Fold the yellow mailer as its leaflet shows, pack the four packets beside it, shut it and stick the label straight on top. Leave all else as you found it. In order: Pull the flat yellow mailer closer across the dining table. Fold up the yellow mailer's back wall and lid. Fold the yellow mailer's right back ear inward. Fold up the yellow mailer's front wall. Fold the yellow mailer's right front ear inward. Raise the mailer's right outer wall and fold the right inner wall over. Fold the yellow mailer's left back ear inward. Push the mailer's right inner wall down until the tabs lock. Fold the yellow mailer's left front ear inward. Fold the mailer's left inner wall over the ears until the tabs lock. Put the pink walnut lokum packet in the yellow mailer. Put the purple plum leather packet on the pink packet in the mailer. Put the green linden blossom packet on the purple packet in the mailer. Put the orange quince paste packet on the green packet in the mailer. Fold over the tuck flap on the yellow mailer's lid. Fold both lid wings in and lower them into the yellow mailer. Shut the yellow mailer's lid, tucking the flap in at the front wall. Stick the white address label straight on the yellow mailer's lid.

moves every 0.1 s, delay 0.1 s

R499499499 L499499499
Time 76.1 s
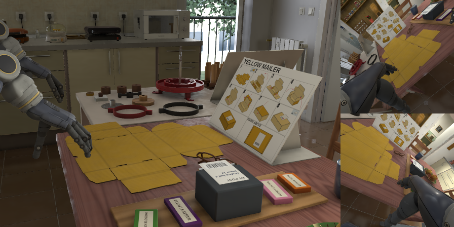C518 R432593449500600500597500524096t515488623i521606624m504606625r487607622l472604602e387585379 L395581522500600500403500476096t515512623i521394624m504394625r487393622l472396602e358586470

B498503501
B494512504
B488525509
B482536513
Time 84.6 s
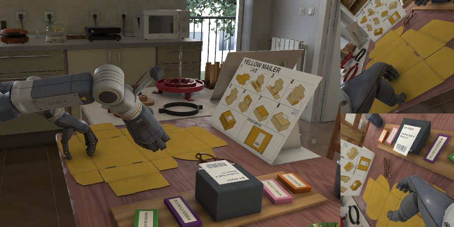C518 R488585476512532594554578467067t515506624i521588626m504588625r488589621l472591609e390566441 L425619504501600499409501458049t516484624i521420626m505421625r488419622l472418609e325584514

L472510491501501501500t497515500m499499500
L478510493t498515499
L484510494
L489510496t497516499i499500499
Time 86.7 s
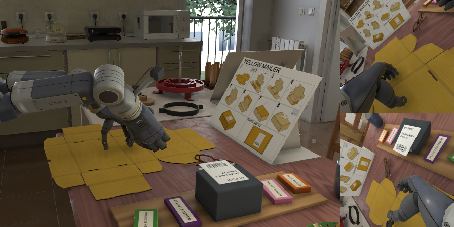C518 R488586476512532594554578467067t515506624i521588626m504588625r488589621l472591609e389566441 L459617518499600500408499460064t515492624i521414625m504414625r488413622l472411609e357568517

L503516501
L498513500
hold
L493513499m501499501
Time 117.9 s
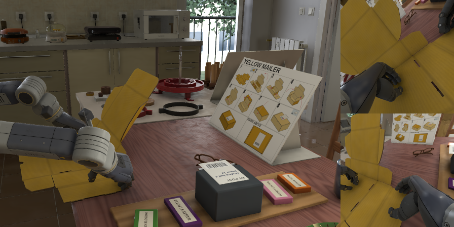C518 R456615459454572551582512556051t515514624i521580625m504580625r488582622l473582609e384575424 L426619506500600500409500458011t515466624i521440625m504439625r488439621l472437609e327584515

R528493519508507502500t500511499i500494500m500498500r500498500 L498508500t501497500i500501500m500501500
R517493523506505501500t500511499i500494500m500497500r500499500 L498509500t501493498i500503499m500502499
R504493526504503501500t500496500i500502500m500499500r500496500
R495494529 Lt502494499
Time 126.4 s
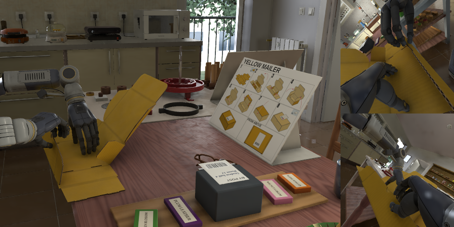C518 R415605497521579557527439575015t519533622i520559623m504565624r487563622l473566609e337585405 L424620523503600499450503587094t515508624i521399625m504399626r487399622l473402606e340576531

R521513504500502500500t498511497i500495499m500495500l500501500 Lm501496501
R514511502t498507498m500496500 Lt501498501
R508505499t497505499i500497500r500494500l500494500 Lm501496501
R502497496499502499500t496500501i500502501m500501500r500495500l499496501
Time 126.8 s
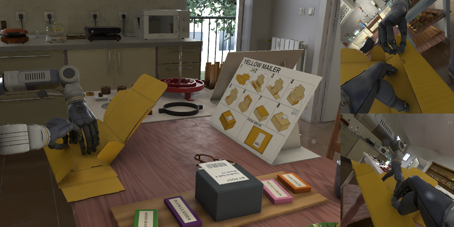C518 R420609498521579557528439574001t521541620i521555622m504560623r487565622l473566609e340586408 L424620523503600499450503587094t515507624i521399625m504399626r487399622l472402606e340576531

R497490493498503500500t495490503i500509502m500506501r500501500l499502501
R490485489498503500500t495482505i500514503m500509502r500509499l500509500
R485483485499504500500t496484504i500511502m500506502r500507500l500506500 Lm501495501
R481487484499506501500t496482503i500510501m500507501r500508500l500508500
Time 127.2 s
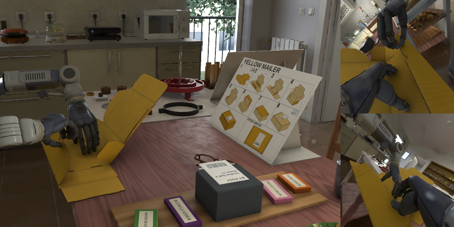C518 R416603494524581554532441574024t517529624i521567625m504567625r487568622l472570609e335584403 L425620523502600498450503586093t516507624i521399625m504399626r487399622l472402606e340576531

R480492484498509501500t497489501i500503500m500503500r500502500l500502500
R482496483498511501500t497486500i500506500m500507500r500507500l500506500 Lm500495500
R483499482498511501500t498493499i500502500m500502500r500502500l500502500e479488475
R484503481498511501500t500495499i500507500m500506500r500507500l500507500
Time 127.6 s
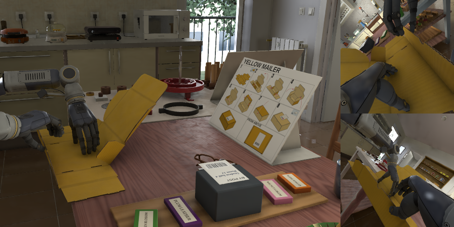C518 R408601486530583547544444570044t514514625i521573625m504573626r487574622l472576610e326580391 L424620523502600499450502586094t515507624i521399625m504399625r487399622l472402606e340576531

R485505481499511501500t501501500
R491504488t501502500m500504500
R497502496500502501500t501503500
Lm501495501
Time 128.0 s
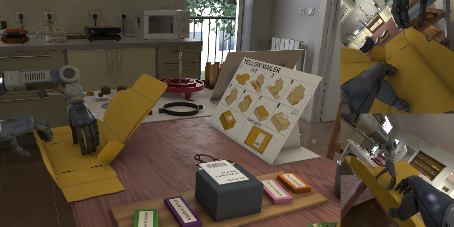C518 R404602480534583543552445565048t514515624i521578625m504577625r487578622l472580610e318576388 L424620523502600499450502587094t515507624i521399625m504399625r487399622l472402606e340576531

hold
R501500500 Lm501494501
hold
R502500500
hold
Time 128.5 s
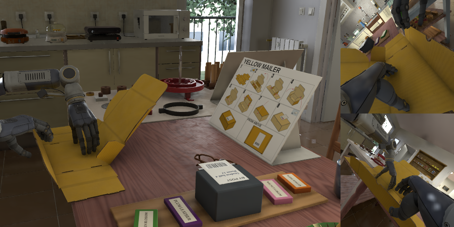C518 R404602480534584543552445566047t515516624i521578625m504578625r487578622l472580610e318576388 L424620523502600499450502586093t515507624i521399625m504399625r487399622l472402606e340576531

hold
Lt500499500
Lm500494501
hold
R500499497499500501500
R499496492498502504500
R498491486497503508500
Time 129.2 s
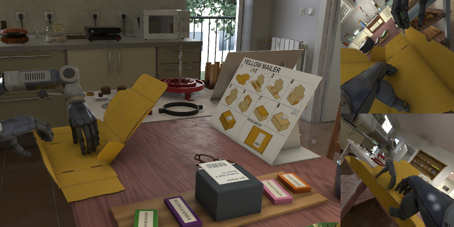C518 R404602479533584542553446566047t515516624i521578625m504578625r487578622l472580610e317576389 L424620523502600499450502586094t515508624i521399625m504399625r487399622l472402605e340576531

R496488479496505513500
R495488475495506516500
R496489473496507516500
R498492474497507516500
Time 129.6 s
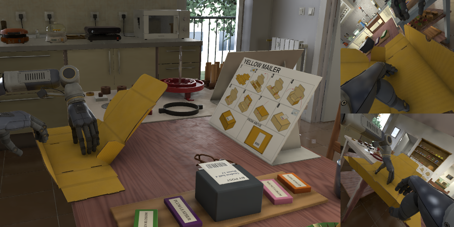C518 R402597470519592535567462564047t515516624i521578625m504578625r487578622l472580610e312575393 L424620523502600499450502586094t515507624i521399625m504399625r487399622l472402605e340576531

R500497475498507516500
R503505477500508515500 Lm501493500
R508517478501508514500
R513529482501507513500
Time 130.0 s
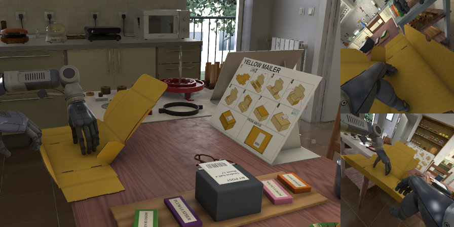C518 R401598459501594533581480555047t515516624i521578625m504578625r487578622l472580610e313577398 L424620523502600499450502586094t515507624i521399625m504399625r487399622l472402605e340576531

R519538490501505511500
R523538497501504509500 Lt501498500
R526531501500505508500
R525529506497504509500m499507502
